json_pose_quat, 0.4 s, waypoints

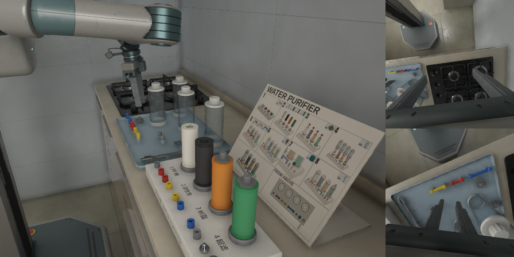R 473 -45 146, 8 -6 -99, 51 86 -1, 33. L 381 416 451, 0 0 -100, 0 100 0, 128. Base. Camera 239 -1180 532, 34 85 -40, 93 -38 -1
{"right": {"position": [0.473, -0.045, 0.146], "rotation": [0.048, 0.263, 0.964, -0.018], "gripper": 0.033}, "left": {"position": [0.381, 0.416, 0.451], "rotation": [0.001, 0.001, -1.000, 0.000], "gripper": 0.128}, "base": [0.000, 0.000, 0.000]}

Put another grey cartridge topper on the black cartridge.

{"right": {"position": [0.482, 0.076, 0.107], "rotation": [0.071, 0.261, 0.963, -0.018]}, "left": {"position": [0.381, 0.416, 0.452], "rotation": [0.000, 0.001, -1.000, 0.000]}}
